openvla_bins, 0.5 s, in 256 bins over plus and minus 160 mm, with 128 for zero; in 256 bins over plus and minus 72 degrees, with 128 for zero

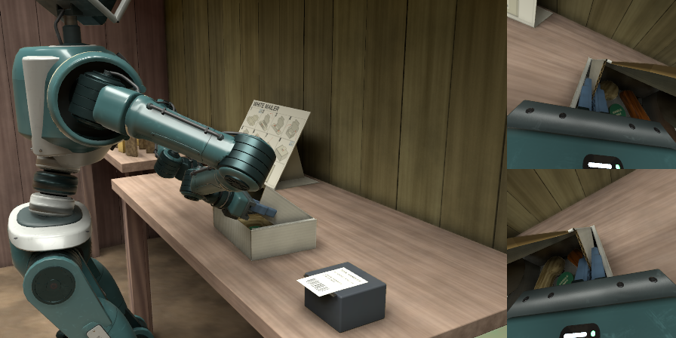R 41 104 1322, 83 33 44, 32 37 -87, 3. L -55 50 1523, 82 30 49, 50 7 -87, 3. Base. Camera 543, -1 -97 -25

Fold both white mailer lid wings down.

128 128 128 128 128 128 13 114 128 125 132 135 134 41 128 128 128
